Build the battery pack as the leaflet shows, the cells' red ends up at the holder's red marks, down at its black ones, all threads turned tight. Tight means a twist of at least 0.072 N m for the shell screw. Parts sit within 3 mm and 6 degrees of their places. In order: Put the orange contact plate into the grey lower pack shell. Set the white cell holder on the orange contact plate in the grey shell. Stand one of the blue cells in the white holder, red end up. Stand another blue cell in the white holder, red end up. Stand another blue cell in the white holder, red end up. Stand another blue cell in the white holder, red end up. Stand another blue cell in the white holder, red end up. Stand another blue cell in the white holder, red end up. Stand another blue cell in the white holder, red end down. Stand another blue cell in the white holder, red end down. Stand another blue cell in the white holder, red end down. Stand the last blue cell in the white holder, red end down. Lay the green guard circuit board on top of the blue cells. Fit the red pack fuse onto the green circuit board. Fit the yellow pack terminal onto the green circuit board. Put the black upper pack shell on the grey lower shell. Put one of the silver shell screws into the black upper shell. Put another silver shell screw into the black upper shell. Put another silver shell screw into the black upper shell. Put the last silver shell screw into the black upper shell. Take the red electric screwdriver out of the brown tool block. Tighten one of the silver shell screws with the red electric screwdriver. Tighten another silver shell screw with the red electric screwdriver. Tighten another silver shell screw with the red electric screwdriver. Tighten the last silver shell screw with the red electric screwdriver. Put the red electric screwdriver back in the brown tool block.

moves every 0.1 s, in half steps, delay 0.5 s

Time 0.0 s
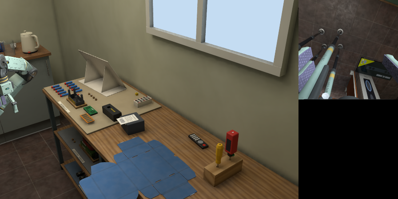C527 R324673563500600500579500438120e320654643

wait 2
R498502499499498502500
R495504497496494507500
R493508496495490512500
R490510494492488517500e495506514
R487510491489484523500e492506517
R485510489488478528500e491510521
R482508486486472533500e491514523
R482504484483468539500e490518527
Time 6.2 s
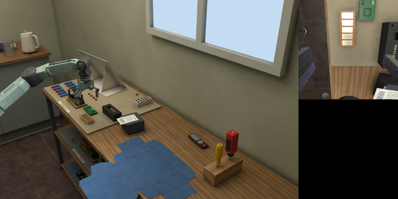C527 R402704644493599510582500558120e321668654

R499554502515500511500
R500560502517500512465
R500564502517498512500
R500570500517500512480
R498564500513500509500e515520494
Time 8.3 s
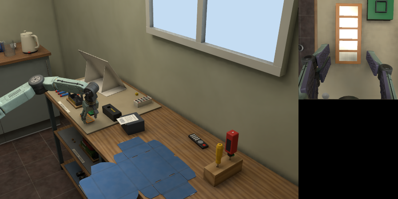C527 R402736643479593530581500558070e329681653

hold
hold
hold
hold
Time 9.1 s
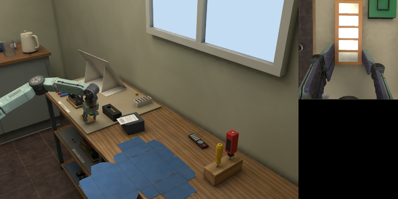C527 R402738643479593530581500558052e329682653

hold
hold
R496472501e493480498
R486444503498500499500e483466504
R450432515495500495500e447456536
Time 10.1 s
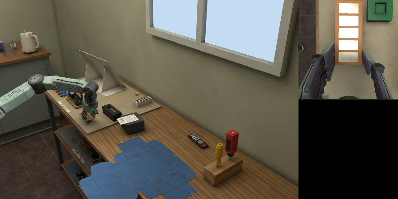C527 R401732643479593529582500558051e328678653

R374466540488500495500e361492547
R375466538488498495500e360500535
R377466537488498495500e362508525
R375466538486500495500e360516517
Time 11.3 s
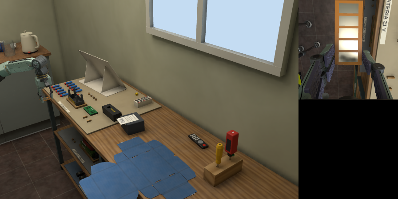C527 R329708664496600507581499558051e247672678

hold
R500500500
hold
B506498500
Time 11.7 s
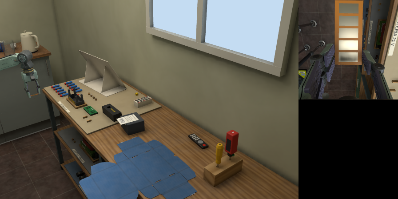C527 R310702670500600501581500558051e225672670

B516493500
B529488500
B539484500
B549480500
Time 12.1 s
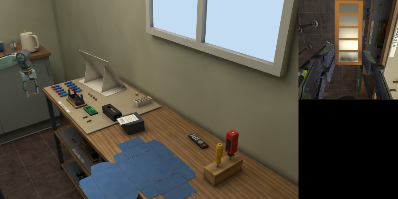C527 R308702671500600500581500558051e224672670

B555478500
B559476500
B563474500
B562474500
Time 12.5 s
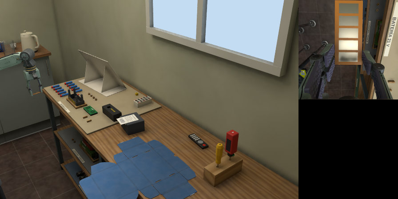C527 R315701675500600500581500558051e229672673

B560476500
B554478500
B546481500
B539484501
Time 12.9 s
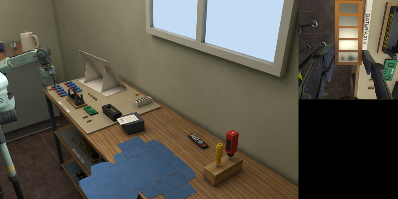C527 R337702687500600500581500558051e250672685

B528489500
B516494500
hold
hold
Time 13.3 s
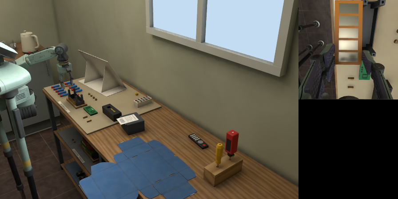C527 R360702700499600500581500558051e273672698

hold
hold
hold
hold
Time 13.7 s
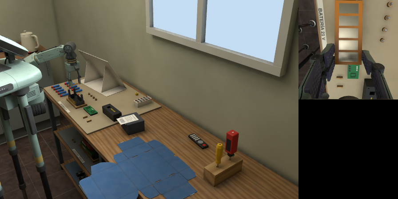C527 R370702706499600500581500559051e285672705

R501510498
R503522495
R501528496
R501524498
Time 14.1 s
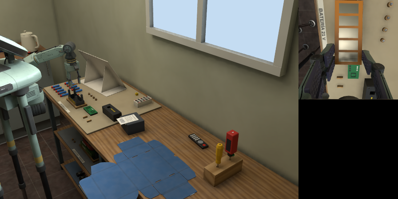C527 R369702706500600500581500559051e285672705

hold
R500504500
hold
hold
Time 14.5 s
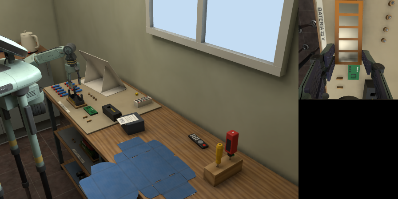C527 R370705705499600500581500558051e285672705

hold
R503518503
R503538505500502500500
R501548506
R499548504
R497542503
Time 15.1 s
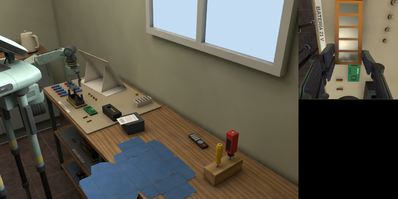C527 R370707705500600500581500559051e284674706

R499538502
R500530500
R500520500
hold
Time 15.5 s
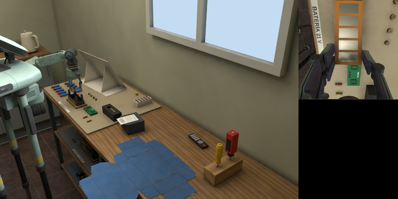C527 R370713706500600500582500558051e284677707

R500502500
hold
hold
R500514500
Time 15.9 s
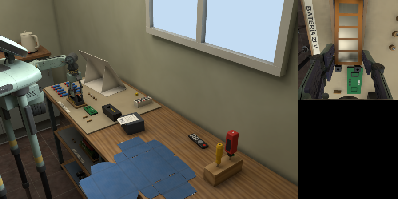C527 R370721707500600500582500558051e282682708

R500526500
R500532500e494508500
R500528500
R500522500
R500516500
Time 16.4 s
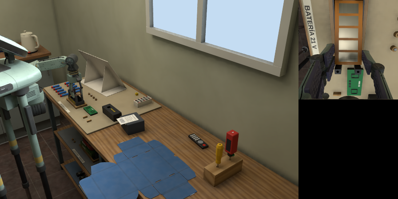C527 R370723706500600500582500558051e282682708

hold
hold
hold
R500500500500500500510
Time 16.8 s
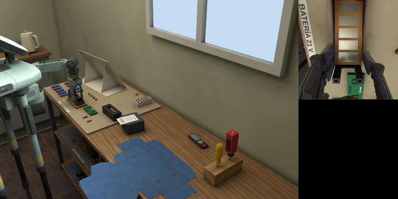C527 R370729706500600500582500558051e281684708

R500500500500500500507
hold
hold
hold
hold
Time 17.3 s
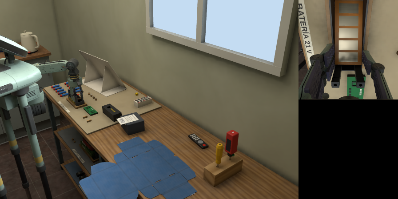C527 R370730706500600500582500558051e281685708

hold
R500472500
R505442503500502500500
R530424511500512500500
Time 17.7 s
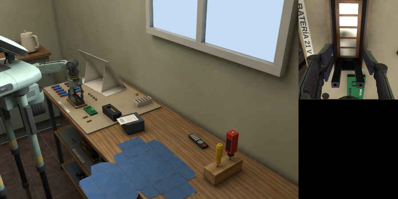C527 R370730706500600500582500558059e281685708

R559426520500524500504
R593448532500536500500
R613474540500544500506e618484534
R622494543500548500500
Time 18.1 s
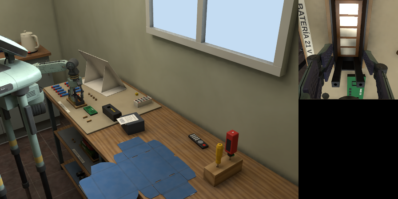C527 R370729706500600500582500558059e281685708

R629500544502552500500
R628502540502552500500
R630502533502552500503
R632504518501552498500e626502493
